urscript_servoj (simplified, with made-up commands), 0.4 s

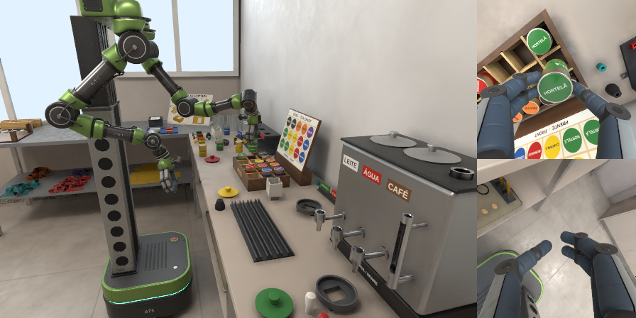R joints -4 -56 130 -3 -49 115, 175 -304 822, 14 -61 -78, -50 -72 48, 12, tips 0 -15 146, 12 14 147, -12 14 147. L joints -32 35 71 -40 -98 -105, 622 -34 950, 0 0 -100, 61 79 0, 40, tips 0 28 145, 12 -29 146, -12 -29 147. Torso joints 659. Base. Camera 202 -1442 1358, 22 92 -34, 97 -23 0
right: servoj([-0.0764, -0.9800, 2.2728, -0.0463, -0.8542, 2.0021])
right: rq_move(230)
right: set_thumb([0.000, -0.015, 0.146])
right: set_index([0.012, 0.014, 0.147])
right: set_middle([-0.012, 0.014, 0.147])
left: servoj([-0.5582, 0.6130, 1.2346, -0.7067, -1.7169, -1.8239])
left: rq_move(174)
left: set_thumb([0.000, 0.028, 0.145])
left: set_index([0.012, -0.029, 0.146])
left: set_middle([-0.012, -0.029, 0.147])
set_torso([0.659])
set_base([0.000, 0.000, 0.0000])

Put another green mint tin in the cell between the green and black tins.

right: rq_move(231)
right: set_thumb([0.000, -0.015, 0.145])
right: set_index([0.012, 0.013, 0.147])
left: servoj([-0.5508, 0.6008, 1.2004, -0.6888, -1.6805, -1.7982])
left: rq_move(204)
left: set_thumb([0.000, 0.014, 0.141])
left: set_index([0.012, -0.016, 0.143])
left: set_middle([-0.012, -0.016, 0.144])
set_base([0.000, 0.000, 0.0001])
